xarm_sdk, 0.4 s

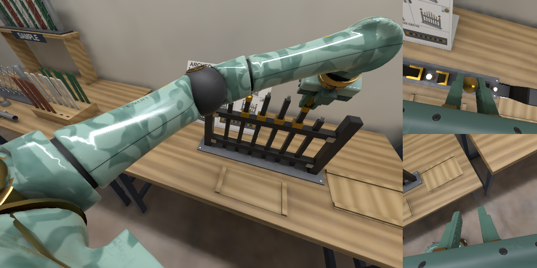R 408 -463 393, 50 0 -86, 0 -100 0, 28. L 688 21 291, 48 13 -87, 26 -96 0, 21. Base. Head 35 44. Camera 179 47 551, 59 42 -69, 58 -82 0
right.set_servo_cartesian([407.9, -462.8, 393.3, 180.0, -30.1, 0.0])
right.set_gripper_position(219)
left.set_servo_cartesian([687.8, 20.9, 290.9, -179.8, -29.6, 15.2])
left.set_gripper_position(161)
base.move(0.0, 0.0, 0.0)
head.move(35.3, 43.8)

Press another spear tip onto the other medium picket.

right.set_servo_cartesian([408.1, -462.9, 393.8, 180.0, -30.2, 0.0])
left.set_servo_cartesian([688.1, 21.7, 290.3, -179.8, -29.3, 15.2])
left.set_gripper_position(323)
